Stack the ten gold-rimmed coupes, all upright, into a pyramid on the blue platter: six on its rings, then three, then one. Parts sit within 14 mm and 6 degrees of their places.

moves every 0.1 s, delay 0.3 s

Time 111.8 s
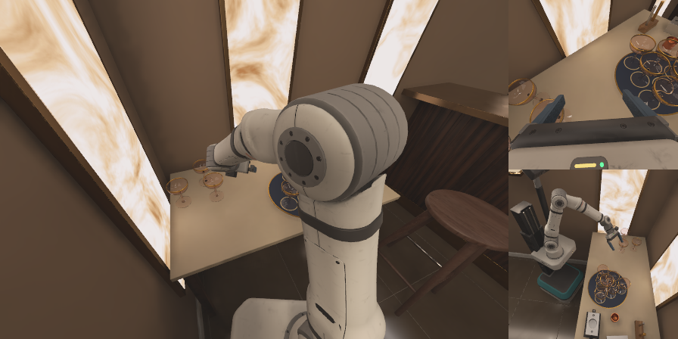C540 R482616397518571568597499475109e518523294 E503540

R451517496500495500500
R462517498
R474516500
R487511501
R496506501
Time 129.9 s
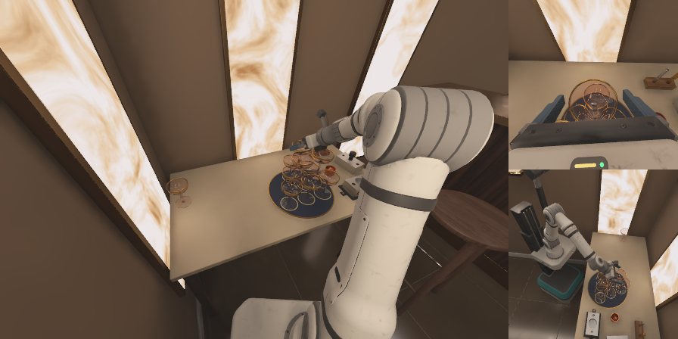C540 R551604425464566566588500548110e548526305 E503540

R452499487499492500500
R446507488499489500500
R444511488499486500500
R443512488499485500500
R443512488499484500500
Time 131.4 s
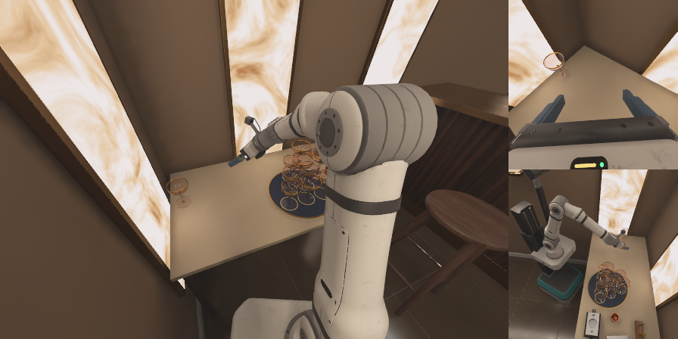C540 R478607405435569532544500590110e531525304 E503540

R446512488499484500500
R446512488500485500500
R445514488500487499500
R448518489500490500500
R454522492500493500500
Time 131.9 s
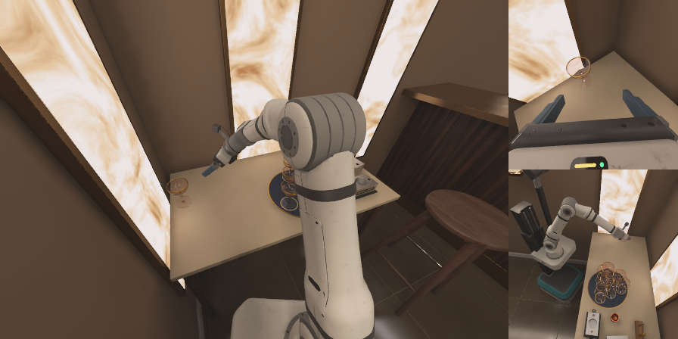C540 R449614398429570511516500599110e519531313 E503540

R466524495
R477522497
R489515499
R496507499
hold
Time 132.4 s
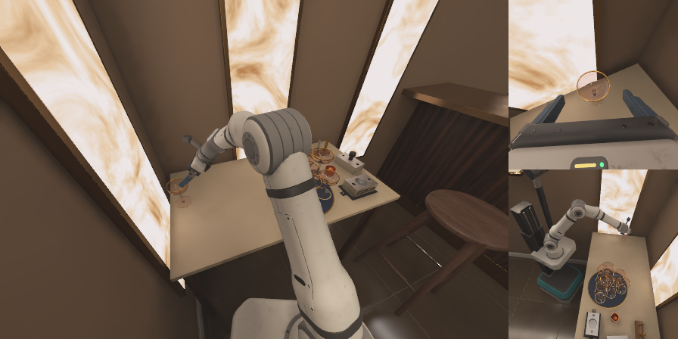C540 R424624393429571500500500600110e506540321 E503540

R500500500500499500500
hold
hold
R493508500
R484516501
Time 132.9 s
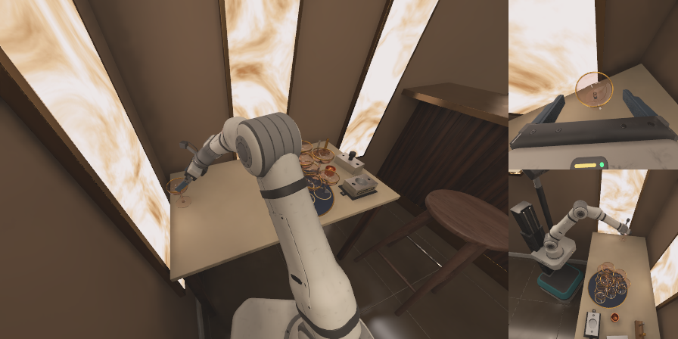C540 R421628393429571500500500600110e504542323 E503540

R479522501
R479520500
R484515500
R489511500
hold
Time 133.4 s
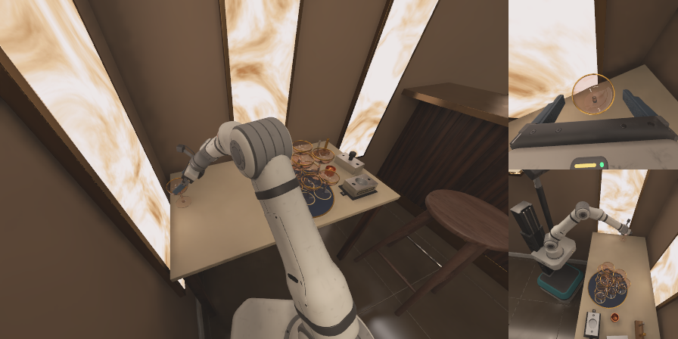C540 R416634393429571499499500600110e500546325 E503540

hold
R500499500
hold
R500500500500500500474
hold
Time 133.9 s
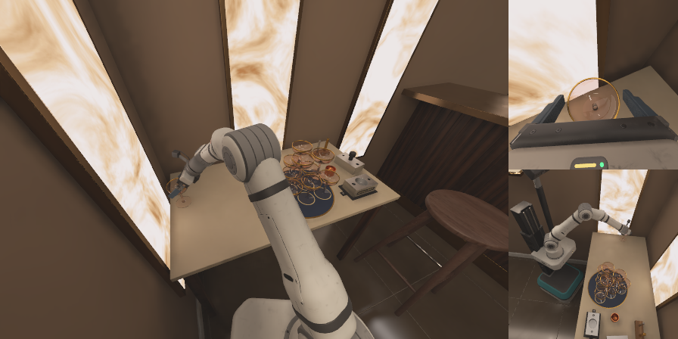C540 R411639393429571499499500600110e496549327 E503540

hold
hold
hold
hold
R500499500
R500495500
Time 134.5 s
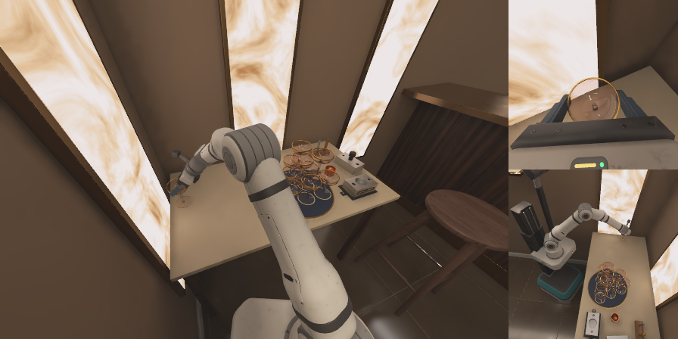C540 R411639393429571499499500600087e496549327 E503540

R501489500
R505479502
R512471505500501500500
R524466509500503500500
R535464512500505500500
R543465516500507500500
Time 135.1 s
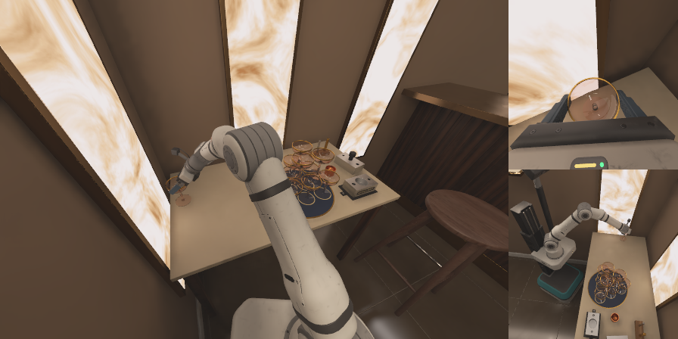C540 R411634393429571499499500600087e498548326 E503540

R545468518500509500500
R547472519500511500500
R549474520500513500500
R550476520500514500500
R550477519500514500500
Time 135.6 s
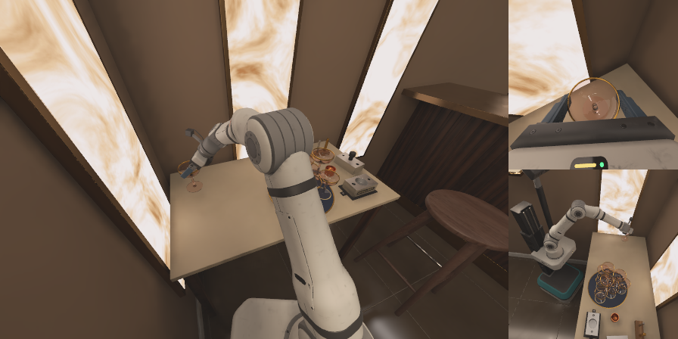C540 R429617400430571507510500600087e509538321 E503540

R550477517500514500500
R551476516501514500500
R552476514501514500500
R552476513500514500500
R552477511500514500500
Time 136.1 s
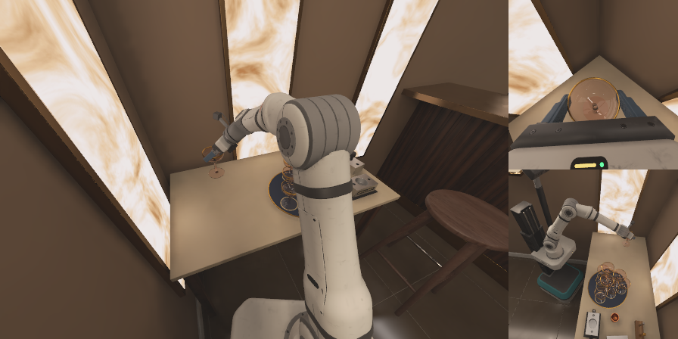C540 R455605410433570523533501594087e522531314 E503540

R553477508500514499500
R554476506500515499500
R554476505500515500500
R553477503500514500500
R554477500500514500500
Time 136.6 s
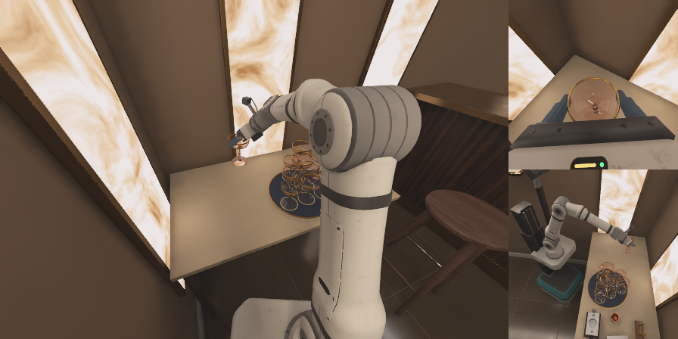C540 R483593417441570540556500583087e531526305 E503540

R554476498500514500500
R554477496500514500500
R554478496500514499500
R554478495500513499500
R554479494500512500500
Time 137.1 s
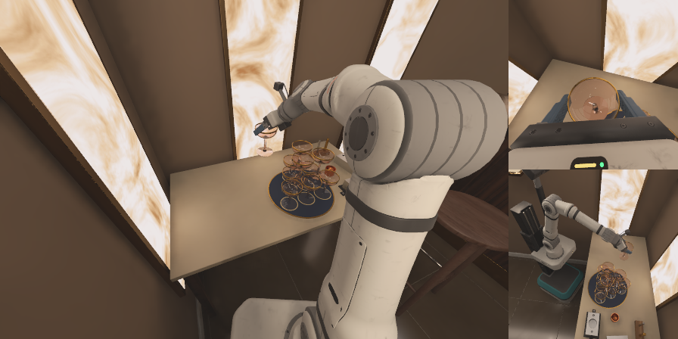C540 R511580418453570553575500566087e538522295 E503540

R555482493500510500500
R553486493500507500500
R548491494500504500500
R535502496500502500500
R522511498
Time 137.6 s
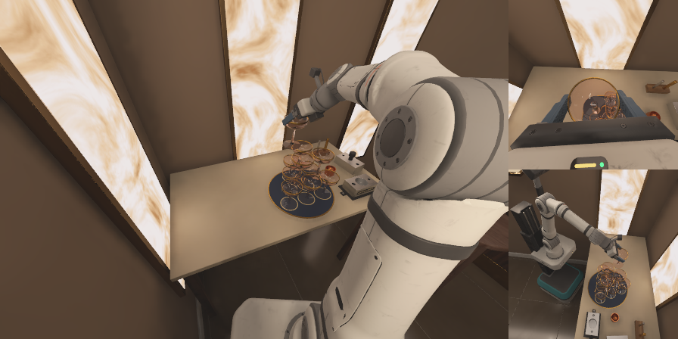C540 R539570415466570562588500548087e541520287 E503540

R510510499
R504506499
hold
hold
hold
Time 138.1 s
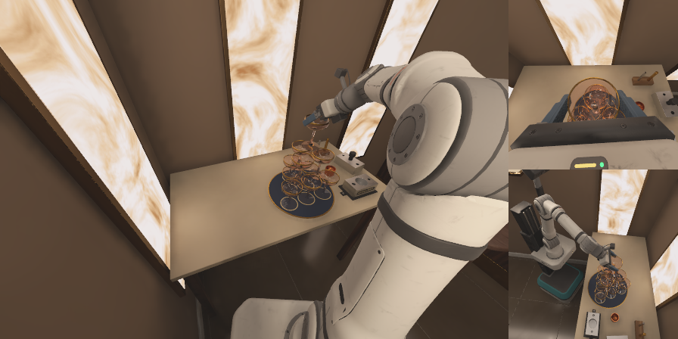C540 R556571413468570564590500544087e545520288 E503540

R499505500
R499510500
R500513500
R500511500
R500508500500501500500
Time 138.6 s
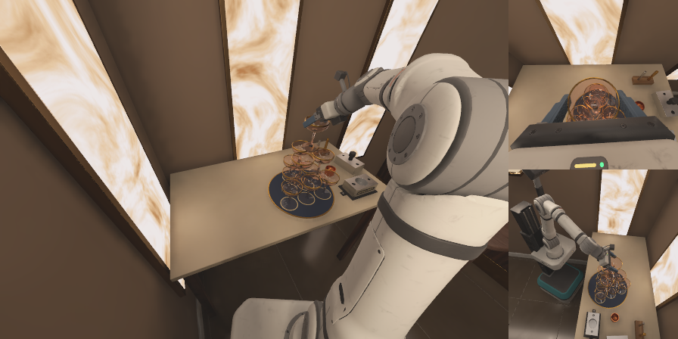C540 R556573413468570564590500544087e545520288 E503540

R500506500
hold
hold
hold
R500500500500500500523
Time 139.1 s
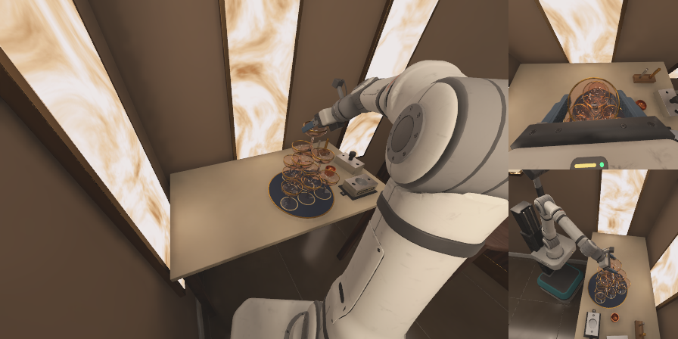C540 R556578413469570564590500544087e545520288 E503540

hold
hold
hold
hold
hold
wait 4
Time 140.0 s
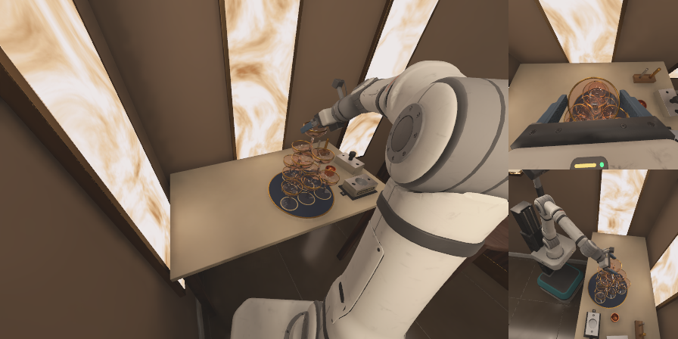C540 R556578413469570564590500544103e545520289 E503540

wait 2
R502491497
R504482493
R509472486
R516468480
R527473473
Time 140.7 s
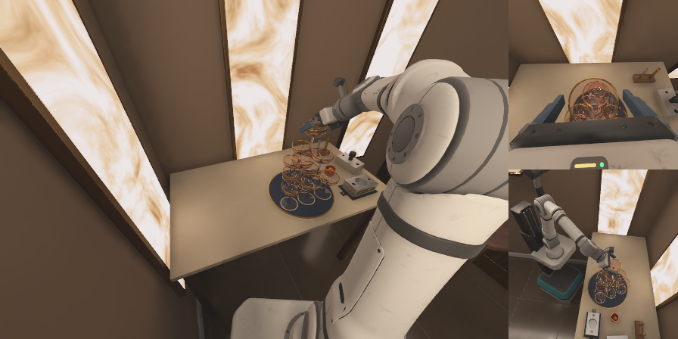C540 R556576412469570564590500544110e545520288 E503540

R535483469
R539490467
R539493468
R532495474
R523497482
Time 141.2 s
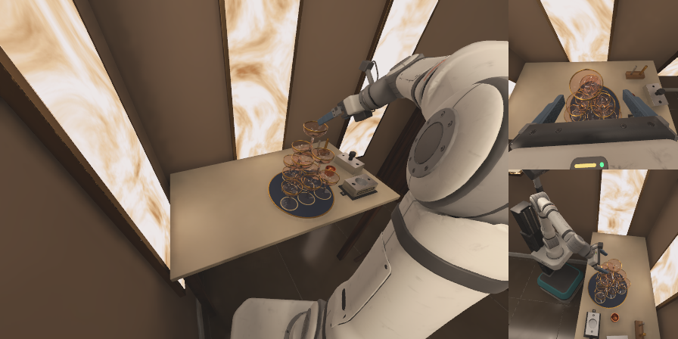C540 R568564400469570564590500544110e544519280 E503540

R512498490
R506499495
hold
hold
hold
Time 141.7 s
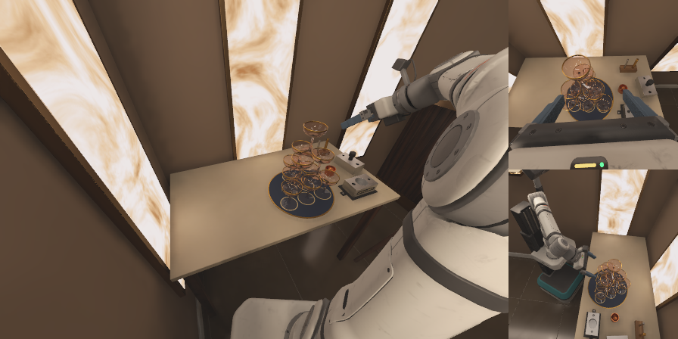C540 R581561389469570564590500544110e545518277 E503540

hold
hold
hold
hold
hold
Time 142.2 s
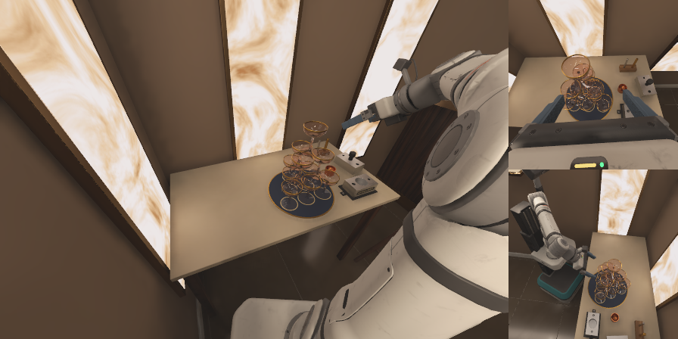C540 R581561389469571564590500544110e545518277 E503540

hold
hold
hold
hold
hold
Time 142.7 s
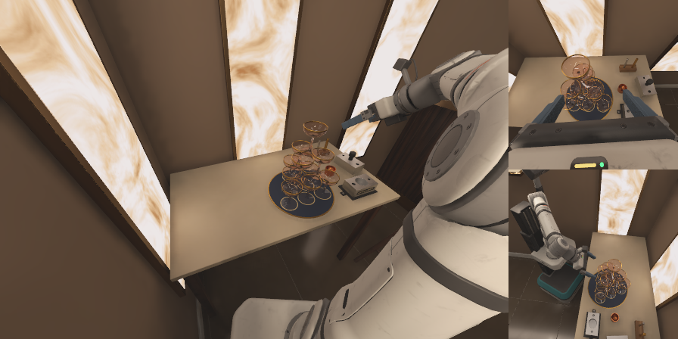C540 R581561389469571564590500544110e545518277 E503540

done
